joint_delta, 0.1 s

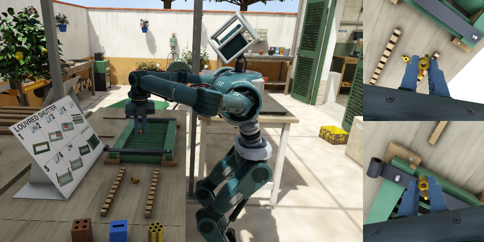R joints 86 37 -80 76 85 -98 -95, 552 -225 95, -1 0 -100, -72 -69 1, 17. L joints 116 59 -106 98 -76 96 -33, 457 321 179, -1 0 -100, -94 -34 0, 17. Torso joints 356. Base. Camera 273 1274 569, 2 -94 -34, -100 -3 3

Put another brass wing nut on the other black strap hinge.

R508432484440494516432483 L492464496470502482698484 T498 B500500500
